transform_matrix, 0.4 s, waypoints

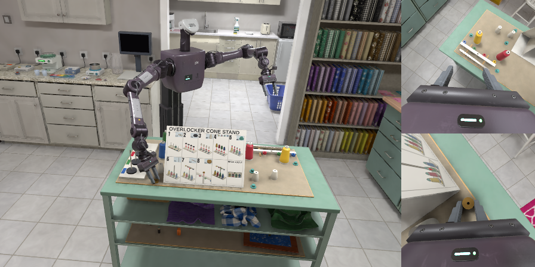R 542 -591 826, 48 13 -87, 25 -97 -1, 28. L 604 296 1160, 56 -14 -82, -26 -97 0, 71. Base. Camera 1672 -1302 1808, -65 60 -46, 66 75 4
right matrix: 0.841 0.248 0.481 0.542 0.213 -0.969 0.128 -0.591 0.498 -0.005 -0.867 0.826; gripper: 0.028
left matrix: 0.792 -0.255 0.555 0.604 -0.210 -0.967 -0.145 0.296 0.574 -0.002 -0.819 1.160; gripper: 0.071
base: 0.000 0.000 0.000

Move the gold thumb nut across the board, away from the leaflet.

right matrix: 0.840 0.247 0.482 0.542 0.213 -0.969 0.126 -0.591 0.498 -0.004 -0.867 0.834; gripper: 0.020
left matrix: 0.792 -0.255 0.555 0.604 -0.210 -0.967 -0.145 0.296 0.574 -0.001 -0.819 1.160
